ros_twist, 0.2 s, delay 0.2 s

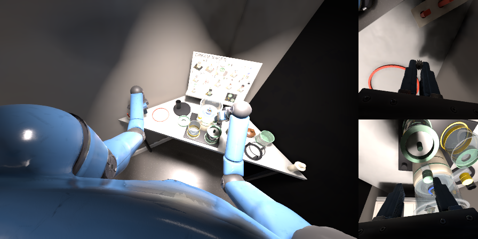R 552 -88 1034, 38 14 -91, -34 94 0, 56. L 564 469 866, 5 2 -100, 65 76 5, 12. Base. Camera 98 24 1625, 53 18 -83, 32 -95 0

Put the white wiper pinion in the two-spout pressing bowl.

right_twist: {linear: {x: -0.049, y: -0.216, z: -0.087}, angular: {x: -0.08, y: 0.18, z: -0.24}}
right_gripper: {position: 0.056}
left_twist: {linear: {x: -0.010, y: -0.207, z: 0.109}, angular: {x: -0.01, y: 0.01, z: 0.37}}
left_gripper: {position: 0.000}
cmd_vel: {linear: {x: 0.000, y: 0.000}, angular: {z: 0.00}}
